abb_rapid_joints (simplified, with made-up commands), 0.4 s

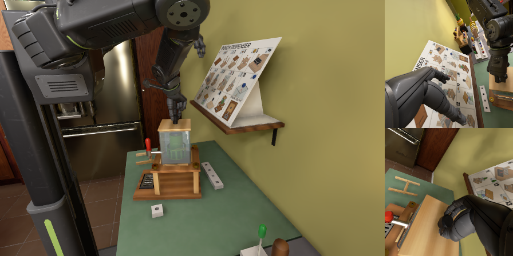R joints 109 32 -126 132 53 -40 61, 373 -26 325, -5 -7 -100, 55 83 -9, 25, tips 13 21 104, 20 59 105, 5 60 105, -8 34 48, -18 34 44. L joints 123 47 -105 105 116 -57 -5, 493 100 553, 0 0 -100, -50 87 0, 79, tips 12 7 104, 20 -86 105, 6 -85 105, -8 -33 55, -18 -33 50. Torso joints 925. Base. Camera 243 -731 549, 26 90 -36, 96 -29 -2
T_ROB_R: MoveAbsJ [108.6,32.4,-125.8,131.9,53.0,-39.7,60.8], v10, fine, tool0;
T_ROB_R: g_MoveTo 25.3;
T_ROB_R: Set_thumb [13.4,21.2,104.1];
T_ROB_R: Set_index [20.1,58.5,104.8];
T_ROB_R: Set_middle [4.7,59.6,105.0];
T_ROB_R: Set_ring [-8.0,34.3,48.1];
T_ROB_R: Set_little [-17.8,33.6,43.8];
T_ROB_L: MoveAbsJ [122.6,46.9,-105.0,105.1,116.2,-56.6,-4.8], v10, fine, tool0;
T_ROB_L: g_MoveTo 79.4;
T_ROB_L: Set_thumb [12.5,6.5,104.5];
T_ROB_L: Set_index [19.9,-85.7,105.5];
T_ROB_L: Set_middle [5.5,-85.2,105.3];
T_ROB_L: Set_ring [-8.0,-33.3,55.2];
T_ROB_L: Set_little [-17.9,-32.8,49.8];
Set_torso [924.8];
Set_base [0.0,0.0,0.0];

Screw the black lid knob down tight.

T_ROB_R: MoveAbsJ [101.9,30.4,-118.5,135.5,45.4,-63.3,91.0], v80, fine, tool0;
T_ROB_R: g_MoveTo 10.6;
T_ROB_R: Set_thumb [14.1,35.9,100.0];
T_ROB_R: Set_index [18.9,51.6,103.7];
T_ROB_R: Set_middle [4.5,51.1,102.7];
T_ROB_R: Set_ring [-8.1,34.4,47.8];
T_ROB_R: Set_little [-17.5,33.7,43.9];
T_ROB_L: MoveAbsJ [122.6,46.7,-105.0,104.8,116.3,-56.7,-4.8], v10, fine, tool0;
T_ROB_L: g_MoveTo 79.5;
T_ROB_L: Set_thumb [12.5,6.0,104.5];
T_ROB_L: Set_index [19.8,-85.2,105.5];
T_ROB_L: Set_middle [5.5,-85.4,105.3];
T_ROB_L: Set_ring [-8.0,-33.4,55.3];
T_ROB_L: Set_little [-17.5,-32.9,49.1];
Set_base [0.0,0.1,0.0];
